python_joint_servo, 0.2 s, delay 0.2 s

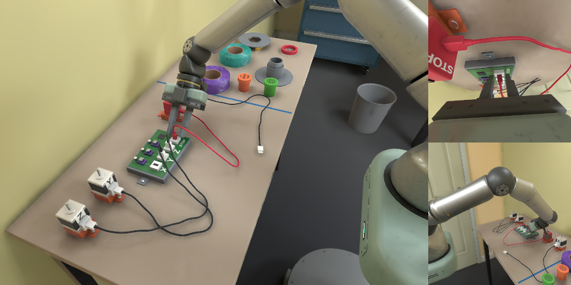R joints 37 61 34 82 15 56 65, 620 -12 47, 0 69 -72, -100 0 0, 25. Torso joints 514. Camera 300 488 578, 28 -66 -70, -92 -38 -1
arm.servo_j([0.648, 1.063, 0.595, 1.436, 0.264, 0.978, 1.130])
arm.gripper.move(0.025)
torso.move(0.514)

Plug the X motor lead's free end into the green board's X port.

arm.servo_j([0.659, 1.049, 0.599, 1.430, 0.270, 1.006, 1.132])
